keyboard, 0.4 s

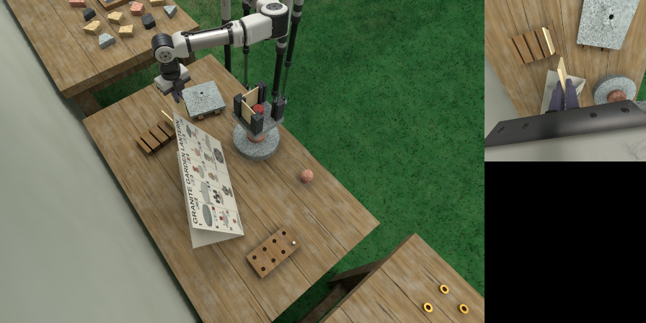R -237 797 678, -1 100 -1, 74 1 67, 5. Base. Camera 1042, 0 89 46, 100 0 0

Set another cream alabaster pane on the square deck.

> d73 r56 e1 x5
